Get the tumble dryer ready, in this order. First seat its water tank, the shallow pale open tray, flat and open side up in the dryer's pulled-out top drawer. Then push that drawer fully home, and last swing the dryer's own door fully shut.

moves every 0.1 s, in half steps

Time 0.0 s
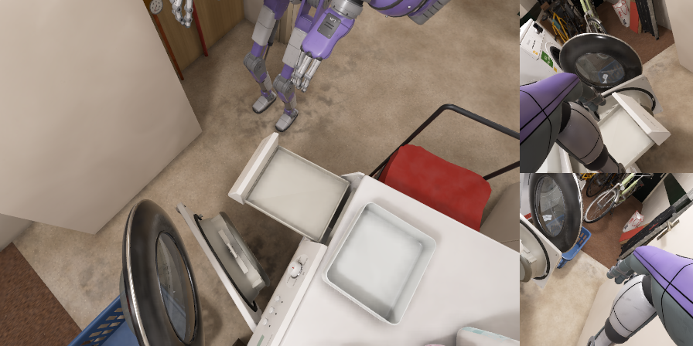C571 R457642405500600500433500426096t515488623i521606624m504606625r487607622e412591467 L526646363500600500567500574096t515512623i521394624m504394625r487393622e598639408

Lr500501500
R496502491499498506500 L504490489498494500500t500494501i500506501m500506500r500506500
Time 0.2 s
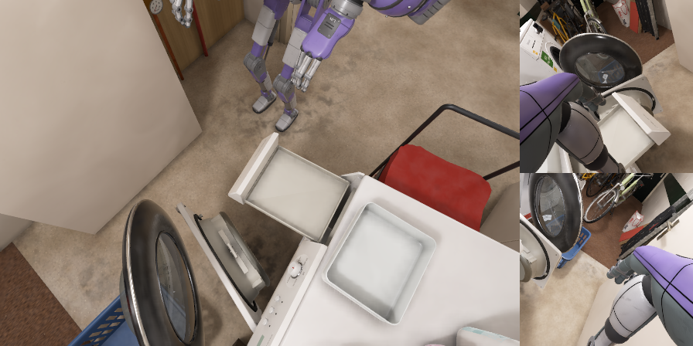C571 R457642405500600500433500426096t515488623i521606624m504606625r487607622e412591467 L526646363500600500567500575096t515512623i521395624m504394625r487394622e598639408

R487506474499494516500 L509474474496484503500t500489501i500511501m500512500r500512500
R480508459501492526500 L514460457493474503500t500488501i500512501m500512500r500512500
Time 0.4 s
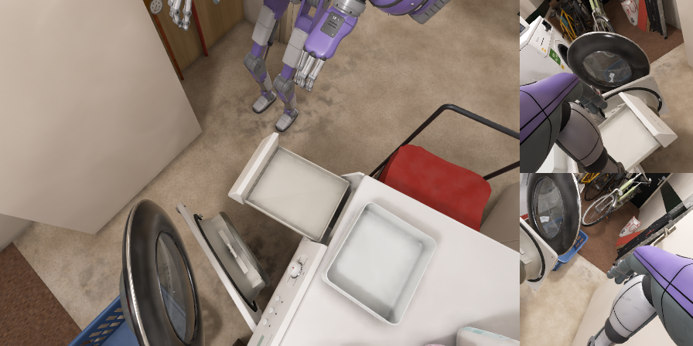C571 R455643402493600500435495424096t515488623i521606624m504606625r487607622e413591466 L527643359499600498561502579086t515504624i521404626m504403625r487402622e597638407

R476510450500490533500 L516452448491466504500t500487500i500512500m500512500r500512500
R473512444501488536500 L520446443489462504500t500488500i500511500m500512500r500512500
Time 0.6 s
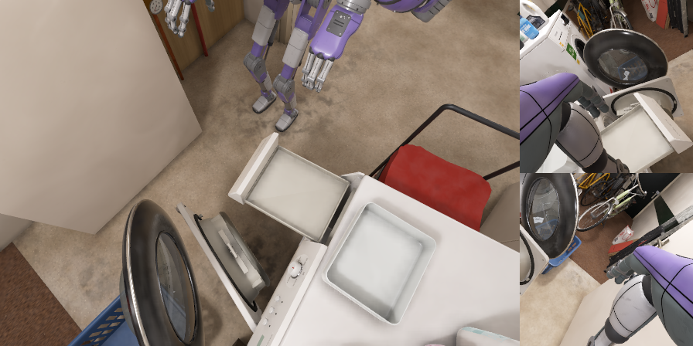C571 R452644396481598500439488422096t515488623i521606624m504606625r487607622e416590463 L528638354498600495551506586071t515496624i521411626m504409625r488410622e597634405

R471514443499486539500 L521442439489462504500t500488500i500511500m500512500r500512500
R471514443499488539500 L521444439489462504500t500494500i500502500m500502500r500506500
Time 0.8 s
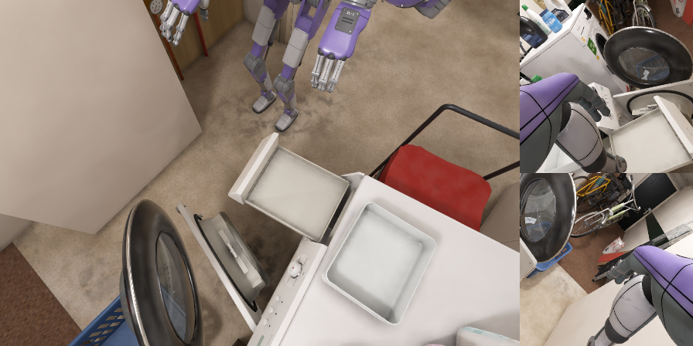C571 R449645390467595499445480419096t515488623i521606624m504606625r487607622e420589460 L531632347497600491539510592057t515489624i521417626m504417625r488417622e597630403

R473514442499488539500 L519442439489462504500t501482498i500508499m500504499r500503500
R472514440499486539500e533514471 L519442439489462506500t500498500i500502500m500503500r500501500
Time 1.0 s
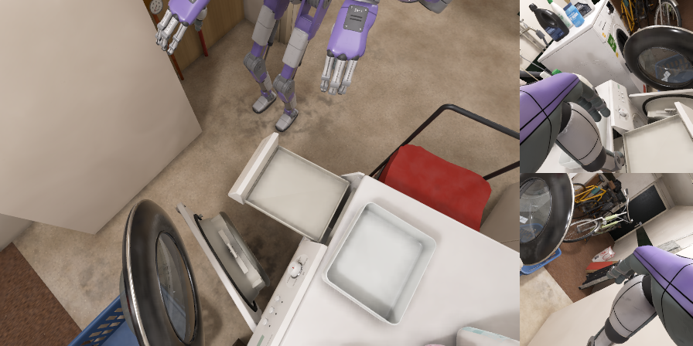C571 R445646384455589497452473417096t515488623i521606624m504606625r487607622e424589457 L532626341497599487526514596047t516481624i521420625m504417625r488418622e597624400

R470514441499486539500e523536473 L521442439489462506500t500491499i500508499m500506499
R469516443499486537500e515554475 L521442439489460504500t499507500i500499500m500501500
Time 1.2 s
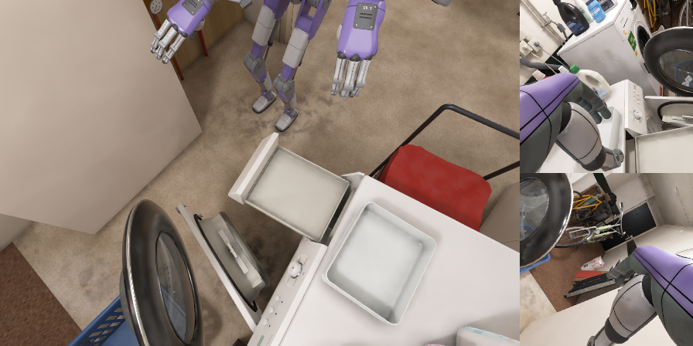C571 R442648378443582495460467414096t515488623i521606624m504606625r487607622e427592454 L535620334497598483512517598043t515480624i521423625m504421625r488419622e596617399

R469516443499486539500e514558479 L519440439489460504500t500505500
R471516443499486539500e517558481 L517442440489462504500
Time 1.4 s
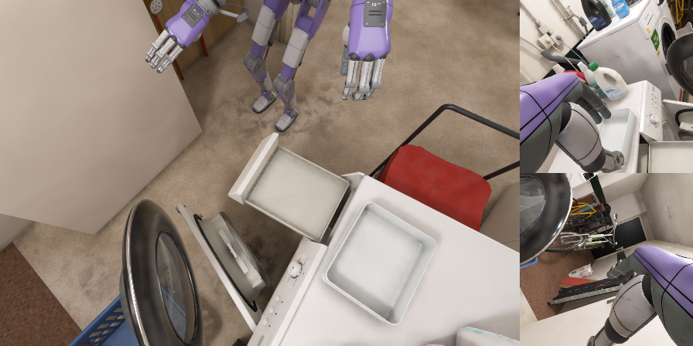C571 R438649372433574492469463413096t515488623i521606624m504606625r487607622e428598452 L537614328498598479498521598050t515485624i521421625m504420625r488419622e595609397

R471516444499488537500e517558482 L519442439489462504500
R474518448499488535500e514558487 L521446439489462504500
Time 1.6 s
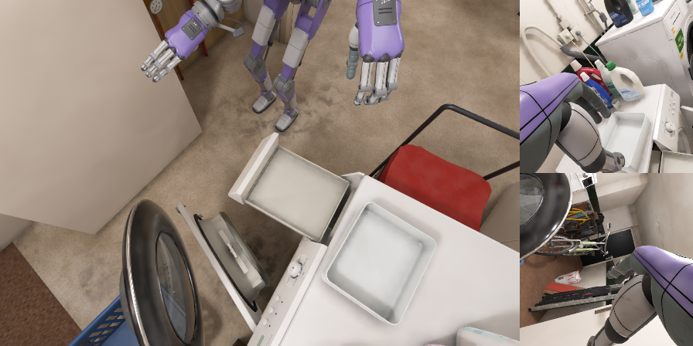C571 R435650366424565490477459411096t515488623i521606624m504606625r487607622e430604450 L539608321500597475484524596051t515486624i521420625m504420625r488419622e593601396

R475514456498490531500e513548491 L519442439489462504500
R482510471500492520500e507532495 L519442439489462504500
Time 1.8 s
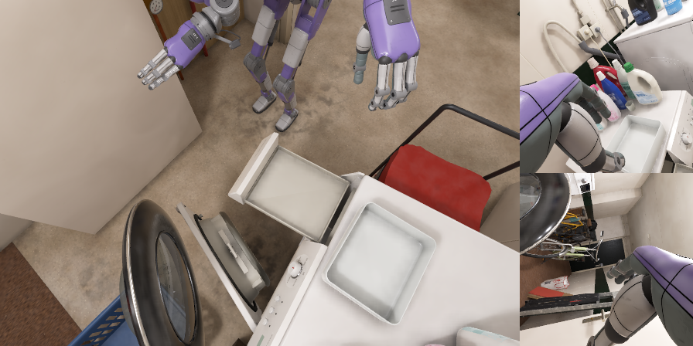C571 R432651362418556487485457411096t515488623i521606624m504606625r487607622e432609448 L541602315502596472471527592051t515486624i521420625m504420625r488419622e589593395

R491506487500496508500 L517444440489462504500
L519444439487460505500
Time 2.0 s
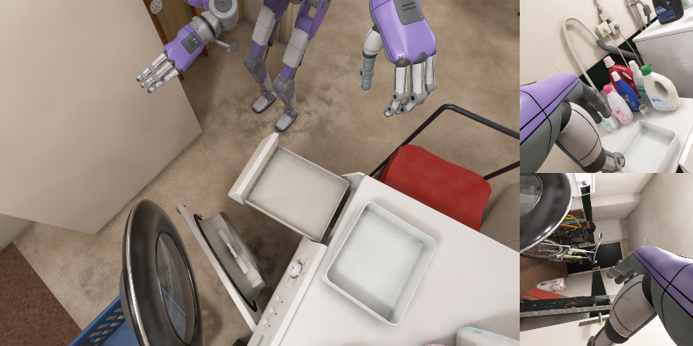C571 R432651361418555486487457411096t515488623i521606624m504606625r487607622e432611448 L543596309504595469458530586051t515486624i521420625m504420625r488419622e584586393

L519442439489460504500
L519444439489462504500
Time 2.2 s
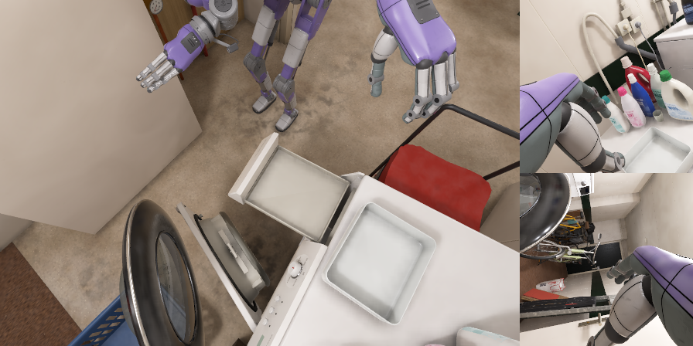C571 R432651361418555485487457411096t515488623i521606624m504606625r487607622e432611448 L545590302508594466446532578051t515486624i521420625m504420625r488419622e578579392

L517444440489464504500
L516450444489466504500
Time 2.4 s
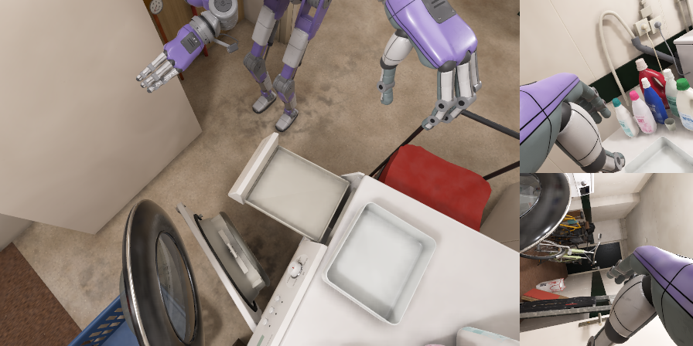C571 R432651361418555486487457411096t515488623i521606624m504606625r487607622e432611448 L547584296510593464436534569051t515486624i521420625m504420625r488419622e569574390

L515456450490470502500
L510472468494480501500
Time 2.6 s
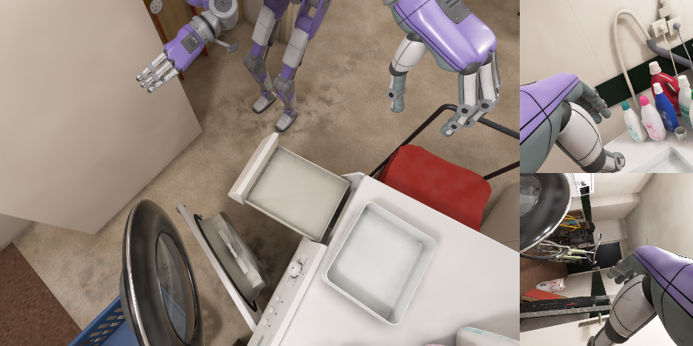C571 R432651361418555485487457411096t515488623i521606624m504606625r487607622e432611448 L548580291513592462429535561051t515486624i521420625m504420625r488419622e560571388

L505486485496490501500
hold
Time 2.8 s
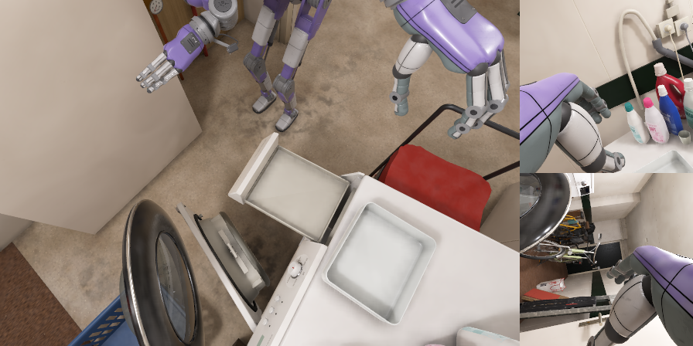C571 R432651361418555486487457411096t515488623i521606624m504606625r487607622e432611448 L548579290514591462427535559051t515486624i521420625m504420625r488419622e555571388

hold
hold
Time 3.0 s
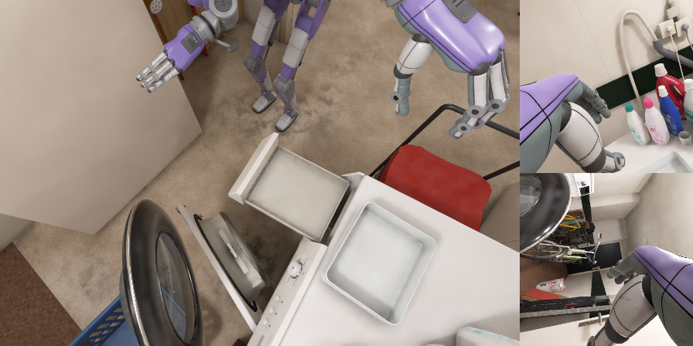C571 R432651361418555486487457411096t515488623i521606624m504606625r487607622e432611448 L549579290514591462427536559051t515486624i521420625m504420625r488419622e555571388

R500504500 L498504500
R500512500 L498510498
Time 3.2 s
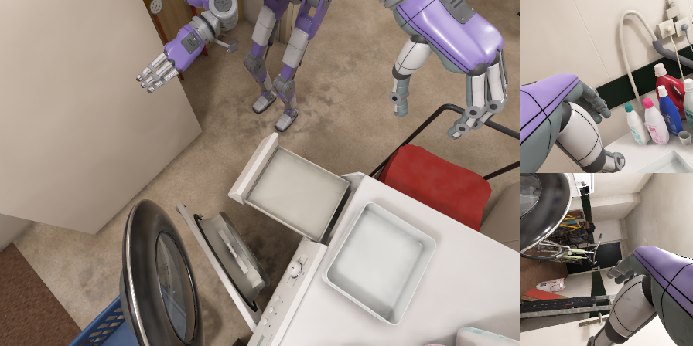C571 R432652361418555486487457411096t515488623i521606624m504606625r487607622e432611448 L548580290514591462428536559051t515486624i521420625m504420625r488419622e555571388

R500520500e499508494 L500520498502500498500e499518494
R500528500502500500500e496512491 L499528496e499528494
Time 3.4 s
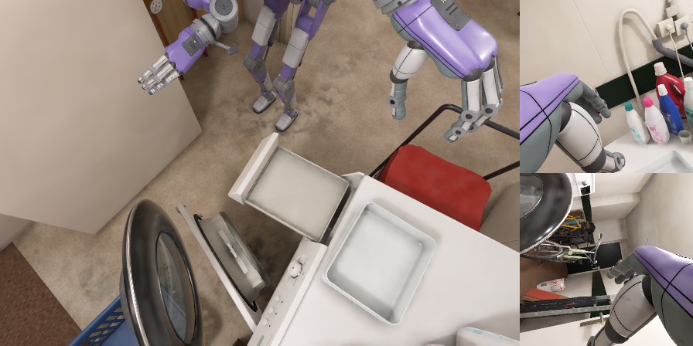C571 R432655361418555486487457411096t515488623i521606624m504606625r487607622e432612448 L548582290515591462428536559051t515486624i521420625m504420625r488419622e556572387

R500534500e494522489 L498534498e501536494
R500532498e492526489 L498532500e505538495
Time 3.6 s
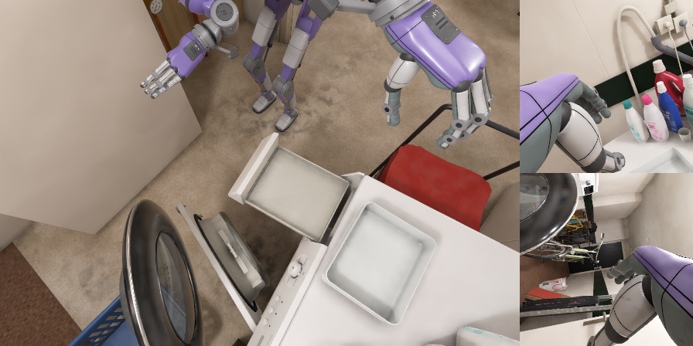C571 R432658361418555486486458410096t515488623i521606624m504606625r487607622e431614447 L548586290515591462428536559051t515486624i521420625m504420625r488419622e556576387

R500542500e492534489 L500542500e505546495
R500546500e492538489 L502548500e507550495
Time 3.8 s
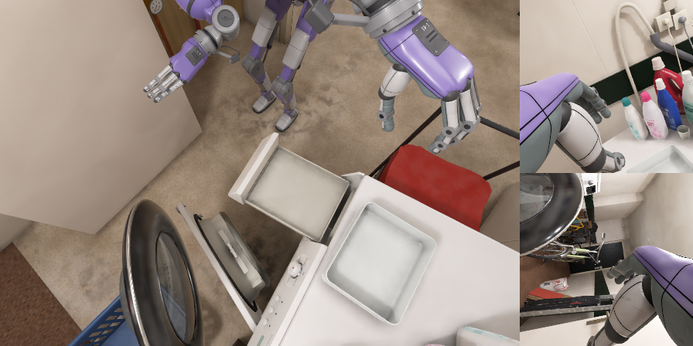C571 R432663361418555486487457411096t515488623i521606624m504606625r487607622e431618446 L548590290515591462428536559051t515486624i521420625m504420625r488419622e556580386

R500552500e494542491 L502554500e509552494
R500556500e496544491 L500556500e511554496
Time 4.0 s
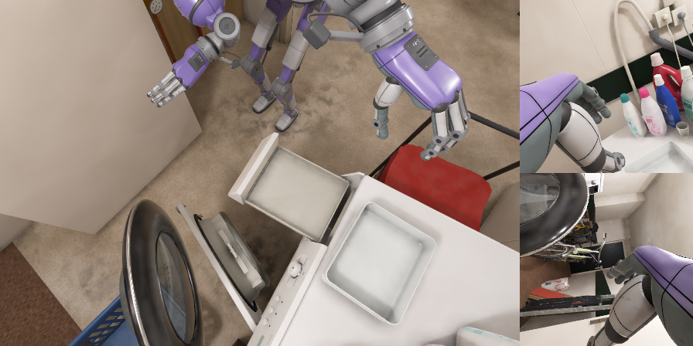C571 R432669361418555486487457411096t515488623i521606624m504606625r487607622e430622444 L548596290515591462428536559051t515486624i521420625m504420625r488419622e557586385

R500552500e496542491 L500552502e509552496
R500546500e497540493 L500546502e506548497
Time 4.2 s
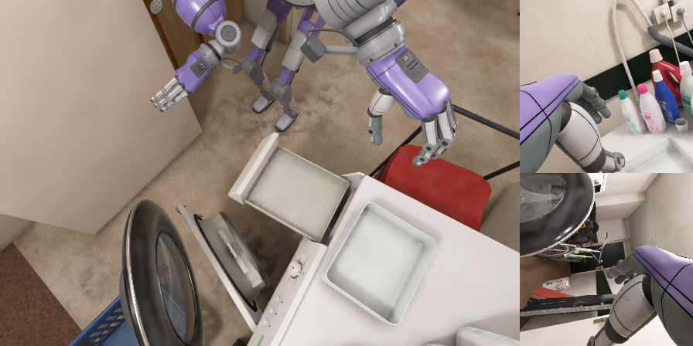C571 R432674361418555486487457411096t515488623i521606624m504606625r487607622e430627444 L548602290515591462428536559051t515486624i521420625m504420625r488419622e558591385

R500544500e495540495 L500544502e504546497
R500546500e497540494 L500546500e503546495
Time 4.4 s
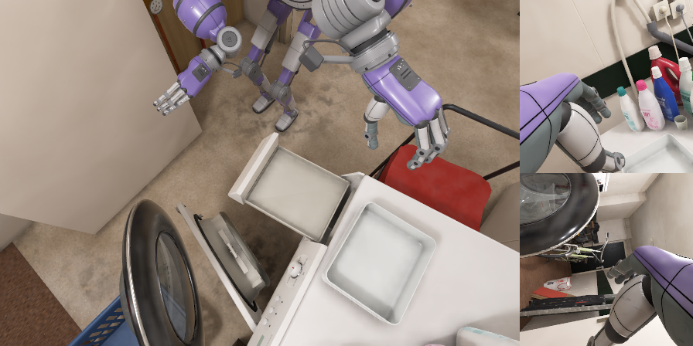C571 R432679361418555486487457411096t515488623i521606624m504606625r487607622e429631443 L548606290515591462428536559051t515486624i521420625m504420625r488419622e559596385

R500542500e497538494 L500544500e503546495
R502542500e497538494 L500544500e504544497
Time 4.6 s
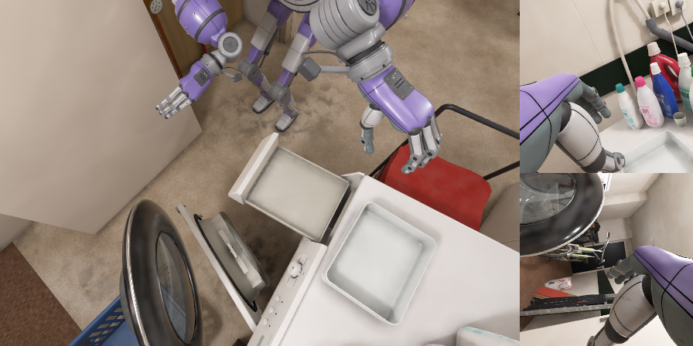C571 R432683361418555486487457411096t515488623i521606624m504606625r487607622e429635442 L548611290515591462428536559051t515486624i521420625m504420625r488419622e559601384

R500542500e497538494 L500544500e504544497
R500548500e497540494 L502546500e506546497
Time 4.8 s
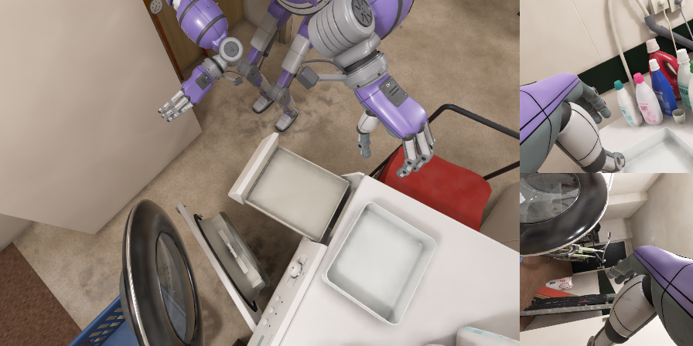C571 R432688361418555486487457411096t515488623i521606624m504606625r487607622e428639442 L548616290515591462428536559051t515486624i521420625m504420625r488419622e560606384

R500544500e497540494 L500544500e504546497
R500544500e497540494 L500544500e504546497
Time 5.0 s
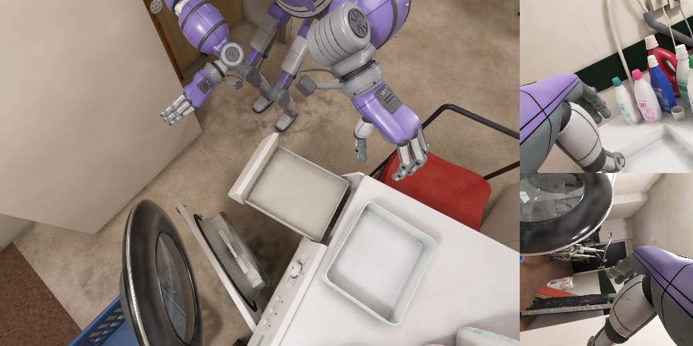C571 R432692361418555486487457411096t515488623i521606624m504606625r487607622e428643441 L548620290515591462428536559051t515486624i521420625m504420625r488419622e560610384

R500548500e497540494 L500548500e506546497
R500548500e499540494 L500546500e506546497
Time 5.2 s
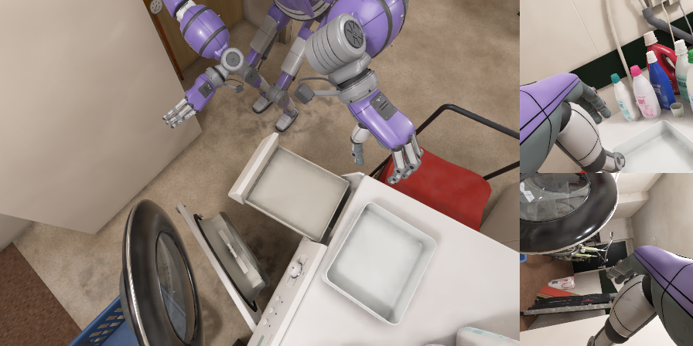C571 R432698361418555486487457411096t515488623i521606624m504606625r487607622e428647440 L548625290515591462428536559051t515486624i521420625m504420625r488419622e561615384

R500542498e497536494 L500542500e504542497
R500542500e497538494 L500542500e501544496
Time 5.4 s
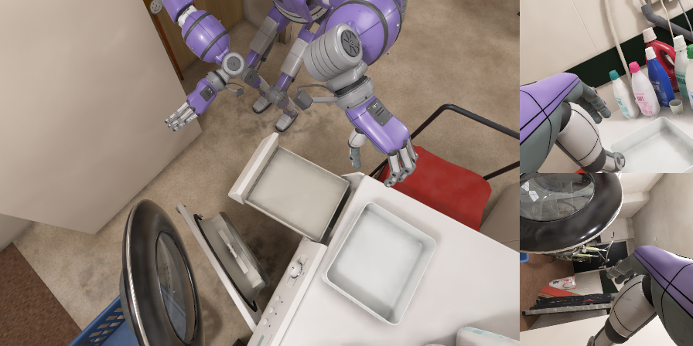C571 R432702361418555486487457411096t515488623i521606624m504606625r487607622e428651440 L548629290515591462428536559051t515486624i521420625m504420625r488419622e561620383

R500544500e497540493 L500546500e503546495
R500544500e497540493 L500546500e503548495
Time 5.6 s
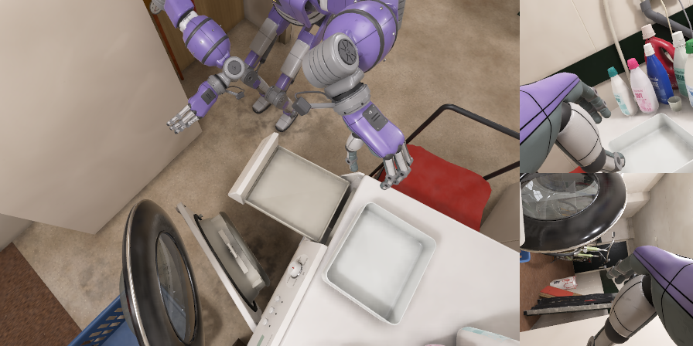C571 R432707361418555486487457411096t515488623i521606624m504606625r487607622e427655439 L548634290515591462428536559051t515486624i521420625m504420625r488419622e562624383

R500548500e495542493 L500548500e503550495
R500548498e494542491 L500548498e503550495
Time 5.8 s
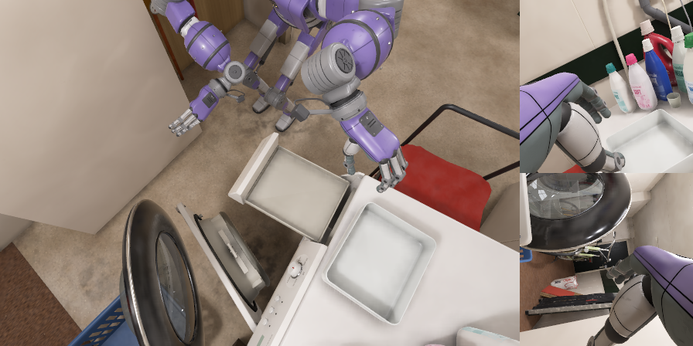C571 R432711361418555486487457411096t515488623i521606624m504606625r487607622e427659438 L548639290515591462428536559051t515486624i521420625m504420625r488419622e562629382

R500550500e496544491 L500548498e503550495
R500548500e494542491 L500548500e503550495
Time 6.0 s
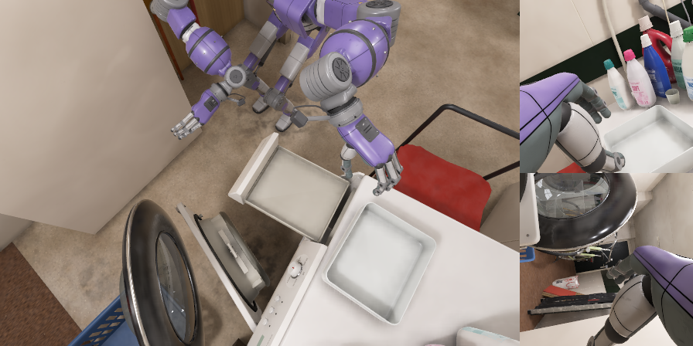C571 R432716361418555486487457411096t515488623i521606624m504606625r487607622e426664437 L548644290515591462428536559051t515486624i521420625m504420625r488419622e562635382

R500546500e494542491 L500546500e503552495
R500548500e494542491 L500548500e503554493
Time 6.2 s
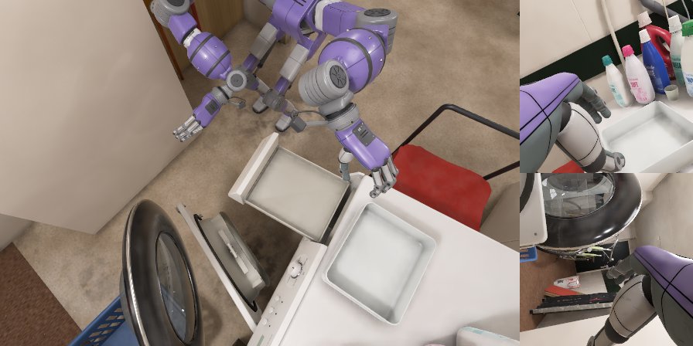C571 R432721361418555486487457411096t515488623i521606624m504606625r487607622e426668436 L548649290515591462428536559051t515486624i521420625m504420625r488419622e563640381

R500544498e494540491 L500544500e503550493
R500544500e494540491 L500542500e503548495
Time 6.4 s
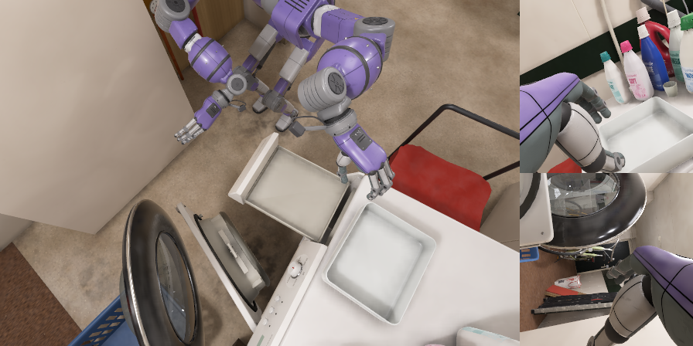C571 R432726361418555486487457411096t515488623i521606624m504606625r487607622e425672435 L548653290515591462428536559051t515486624i521420625m504420625r488419622e563645381

R500542500e494538491 L500542500e501548496
R498542500e494538491 L500544500e501550494
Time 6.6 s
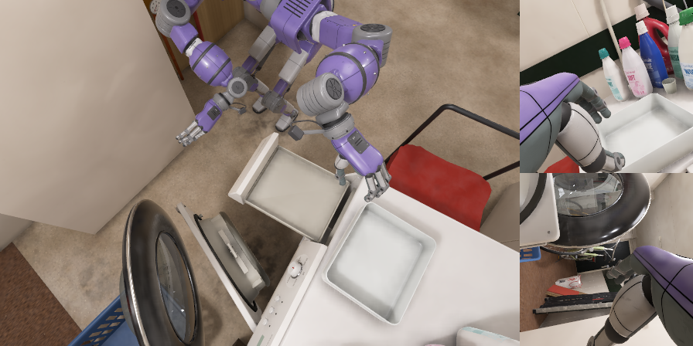C571 R432730361418555486487457411096t515488623i521606624m504606625r487607622e425676434 L548658290515591462428536559051t515486624i521420625m504420625r488419622e564650380

R500542500e494538489 L500544500e501552494
R500542500e494538489 L500544500e501554494
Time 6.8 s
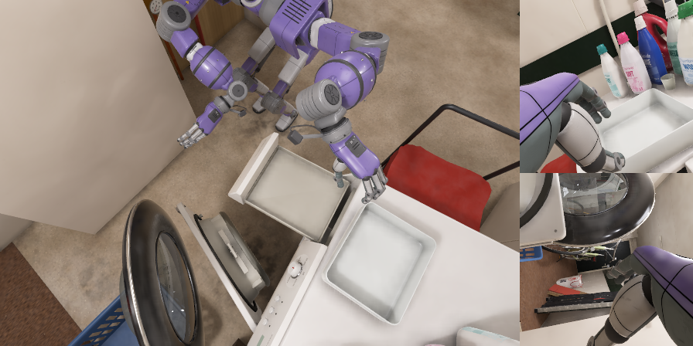C571 R432734361418555486487457411096t515488623i521606624m504606625r487607622e424680433 L548662290515591462428536559051t515486624i521420625m504420625r488419622e564656380

R502544500e496538489 L500542502e501554494
R500542500e496538489 L502542502e501552496
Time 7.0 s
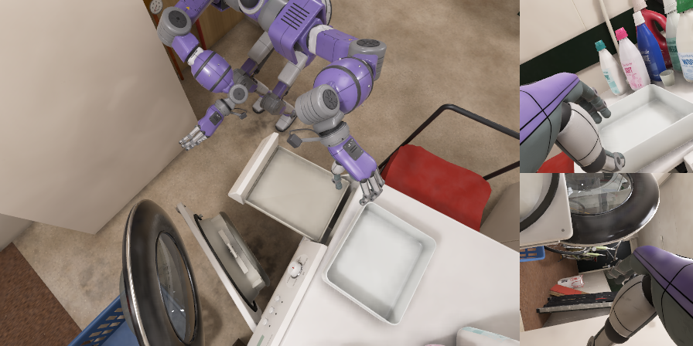C571 R432739361418555486487457411096t515488623i521606624m504606625r487607622e423684432 L548666290515591462428536559051t515486624i521420625m504420625r488419622e564661379

R500538500e494536489 L502540500e499552494
R500536500e494534491 L500536500e497550494
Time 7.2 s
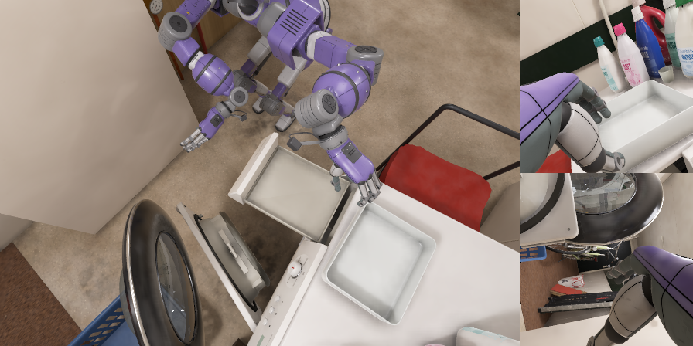C571 R432743361418555486487457411096t515488623i521606624m504606625r487607622e423688431 L548671290515591462428536559051t515486624i521420625m504420625r488419622e564667379

R500530500498500500500e497526493 L500530502e497542496
R500520500e501516494 L502520502e500530498
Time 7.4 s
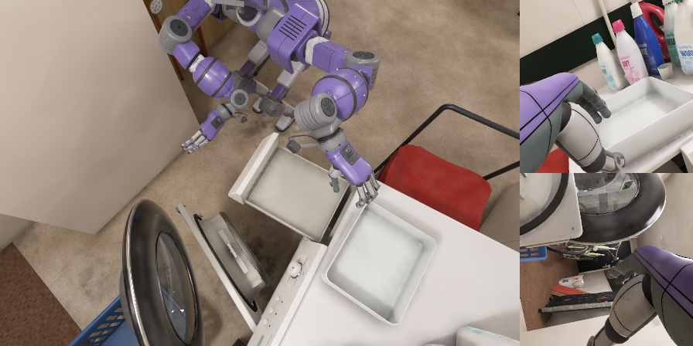C571 R432746361418555485487457411096t515488623i521606624m504606625r487607622e422691430 L548673290515591462428536559051t515486624i521420625m504420625r488419622e564671378

R500514502e503506495 L502514502e502520500
Re506500497 L500508502498500502500
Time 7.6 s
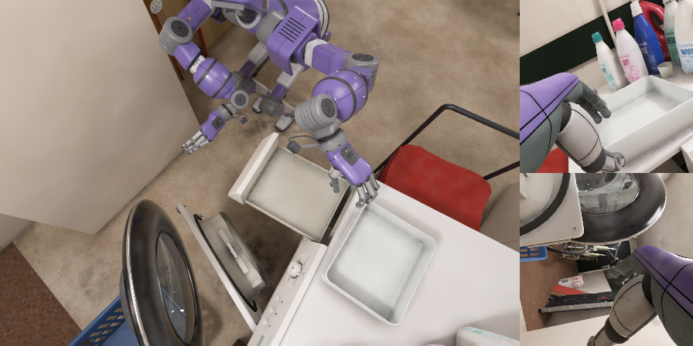C571 R432746361418555485487456411096t515488623i521606624m504606625r487607622e423692430 L549674290514591462428536559051t515486624i521420625m504420625r488419622e564673378

L500504502
hold
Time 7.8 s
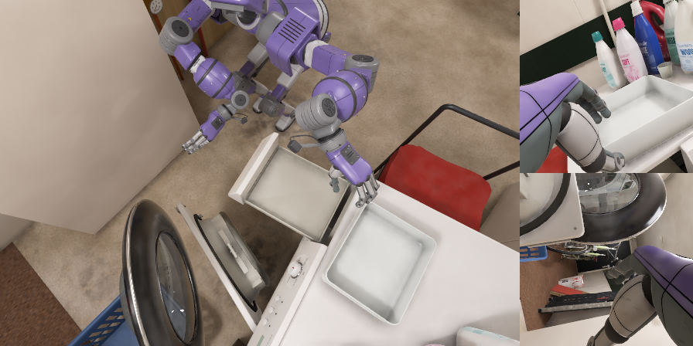C571 R432746361418555485487456411096t515488623i521606624m504606625r487607622e423692430 L549674290514591462428536559051t515486624i521420625m504420625r488419622e564674378

hold
hold
hold
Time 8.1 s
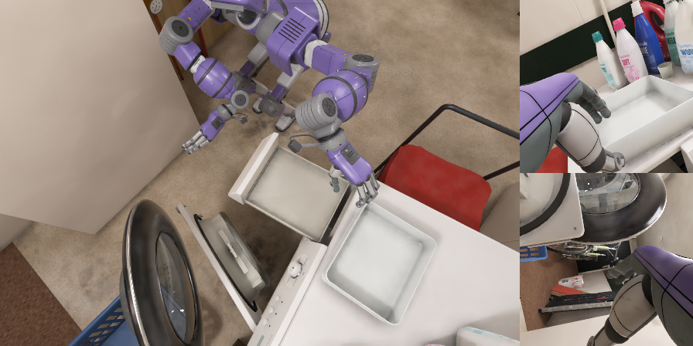C571 R432747361418555485487456411096t515488623i521606624m504606625r487607622e423691430 L549674291514591461428536559051t515486624i521420625m504420625r488419622e564674378

R500502500 L501510471t500496500i500505500m500504500r500505500
L503518440
